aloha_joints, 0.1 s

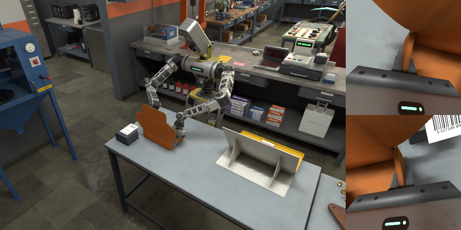R joints 49 26 -66 86 31 -74 55, 552 -116 831, 47 0 -88, 1 -100 0, 9. L joints 83 26 -115 86 53 -53 81, 551 119 831, 46 0 -89, 1 -100 0, 9. Torso joints 445. Base. Camera 1467 894 1883, -63 -53 -56, -63 78 -3
[1.446, 0.447, -2.012, 1.502, 0.933, -0.921, 1.416, 0.08, 0.861, 0.445, -1.149, 1.496, 0.546, -1.288, 0.957, 0.08, 0.445, 0.000, 0.000, 0.000]

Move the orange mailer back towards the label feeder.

[1.422, 0.434, -2.015, 1.478, 0.900, -0.916, 1.439, 0.22, 0.849, 0.441, -1.155, 1.477, 0.538, -1.261, 0.948, 0.17, 0.445, 0.000, 0.000, 0.000]
